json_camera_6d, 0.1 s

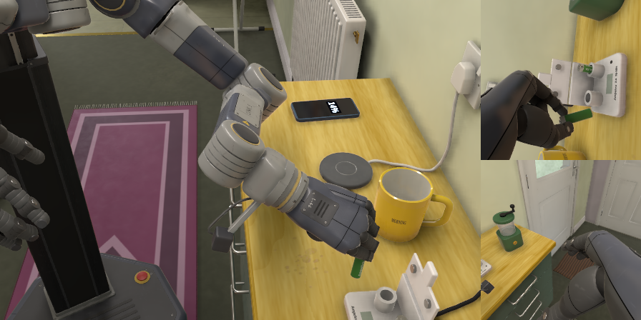R -209 26 510, 59 55 59, 31 52 -79, 96, tips 15 -12 123, 21 106 124, 4 106 125, -13 107 122, -28 104 102. L 169 128 718, 55 43 71, -66 -30 69, 2, tips 16 -34 125, 16 -58 126, 6 -44 66, -10 -42 59, -21 -41 53. Camera 660, 0 -77 -64
{"right": {"position": [-0.209, 0.026, 0.510], "rotation": [0.745, -0.652, -0.138, 0.310, 0.523, -0.794], "gripper": 0.096, "thumb": [0.015, -0.012, 0.123], "index": [0.021, 0.106, 0.124], "middle": [0.004, 0.106, 0.125], "ring": [-0.013, 0.107, 0.122], "little": [-0.028, 0.104, 0.102]}, "left": {"position": [0.169, 0.128, 0.718], "rotation": [-0.513, 0.850, -0.118, -0.656, -0.300, 0.693], "gripper": 0.002, "thumb": [0.016, -0.034, 0.125], "index": [0.016, -0.058, 0.126], "middle": [0.006, -0.044, 0.066], "ring": [-0.010, -0.042, 0.059], "little": [-0.021, -0.041, 0.053]}}

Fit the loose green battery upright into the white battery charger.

{"right": {"position": [-0.209, 0.026, 0.510], "rotation": [0.744, -0.653, -0.138, 0.311, 0.522, -0.794], "gripper": 0.096, "thumb": [0.015, -0.012, 0.123], "index": [0.021, 0.106, 0.124], "middle": [0.004, 0.106, 0.125], "ring": [-0.013, 0.107, 0.122], "little": [-0.028, 0.104, 0.102]}, "left": {"position": [0.178, 0.137, 0.701], "rotation": [-0.510, 0.859, 0.032, -0.586, -0.374, 0.719], "gripper": 0.000, "thumb": [0.016, -0.041, 0.123], "index": [0.017, -0.050, 0.124], "middle": [0.006, -0.044, 0.065], "ring": [-0.011, -0.042, 0.059], "little": [-0.021, -0.041, 0.053]}}
